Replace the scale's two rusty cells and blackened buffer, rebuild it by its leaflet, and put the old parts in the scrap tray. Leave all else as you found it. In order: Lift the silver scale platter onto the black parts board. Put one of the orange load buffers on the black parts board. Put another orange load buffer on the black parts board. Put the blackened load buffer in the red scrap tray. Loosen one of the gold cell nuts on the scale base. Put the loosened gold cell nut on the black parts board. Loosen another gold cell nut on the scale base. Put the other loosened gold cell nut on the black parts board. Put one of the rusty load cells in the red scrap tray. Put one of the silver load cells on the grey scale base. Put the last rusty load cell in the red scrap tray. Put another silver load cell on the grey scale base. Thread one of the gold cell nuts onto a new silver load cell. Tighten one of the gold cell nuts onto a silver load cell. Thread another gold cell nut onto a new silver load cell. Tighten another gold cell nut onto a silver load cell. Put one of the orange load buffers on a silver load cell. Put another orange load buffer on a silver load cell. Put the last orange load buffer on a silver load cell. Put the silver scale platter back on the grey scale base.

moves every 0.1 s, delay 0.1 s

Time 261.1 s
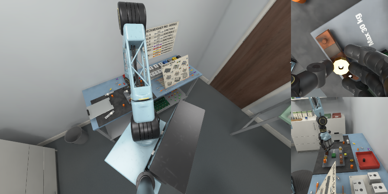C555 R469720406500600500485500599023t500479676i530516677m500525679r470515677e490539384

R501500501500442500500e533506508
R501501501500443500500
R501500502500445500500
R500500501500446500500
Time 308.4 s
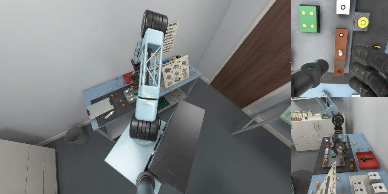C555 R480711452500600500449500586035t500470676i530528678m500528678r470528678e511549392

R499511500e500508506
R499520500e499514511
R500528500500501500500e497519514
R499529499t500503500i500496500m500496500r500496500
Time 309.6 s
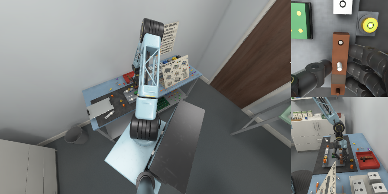C555 R479725452500600500449500586020t500478675i530521678m500521678r470521678e509558399

R500487500t500515494i500491497m500491497r500491497
R500483500
R500483500
R500483500
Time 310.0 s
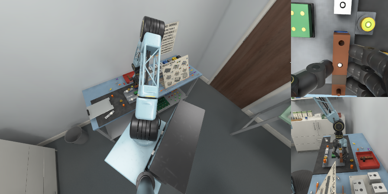C555 R479720452500600500449500586019t500479675i530521677m500521678r470521677e510554396

R499482501
R497480508500497500500
R494480518500491500500
R490485532499477500500
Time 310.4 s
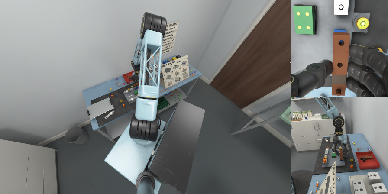C555 R478713455500600501447499585019t500479675i530521677m500521678r470521677e511551394

R486491542499464500500
R486497544500456500500e518532518
R487499539500453500500e518534518
R488500534501453500500e515533516
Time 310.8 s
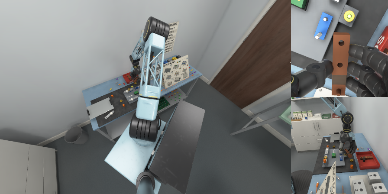C555 R473710470500600499412500548019t500479675i530521677m500521678r470521677e518563400

R489499532501453500500e512531514
R490500530501454500500
R490500529501456500500
R490500528500457500500
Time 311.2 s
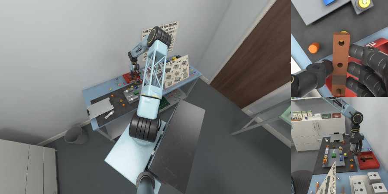C555 R469709483500600499401500484019t500479675i530521677m500521678r470521677e522575406

R489500528500458500500
R489500529501458500500
R489501530501459501500e496533512
R488502534501461500500e491538513
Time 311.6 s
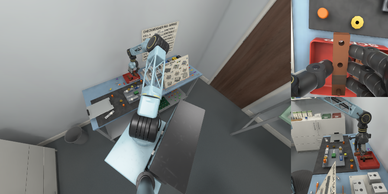C555 R464709495500600499427500431019t500479675i530521677m500521678r470521677e520588411

R488506538501464500500
R487510537501469500500
R490515527501480500500
R494514516501491500500
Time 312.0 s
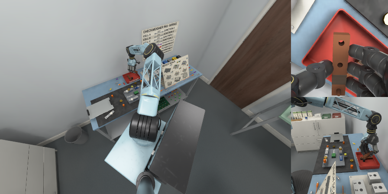C555 R460712509500600499467499406019t500479675i530521677m500521678r470521677e512605416

R498508507
hold
hold
R499499499
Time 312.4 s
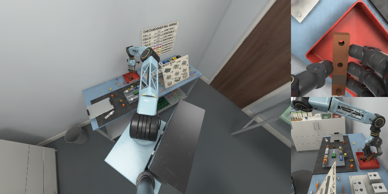C555 R459715512500600499471499404019t500479675i530521677m500521678r470521677e510608416

R499500499
R500506500
R501513501500502500500
R500522501500503500500
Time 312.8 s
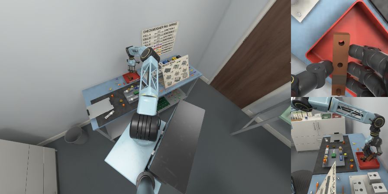C555 R459717513500600500471500404019t500479675i530521677m500521678r470521677e510609417

R500525501
R501527499
R501525500501501500500
R500522500
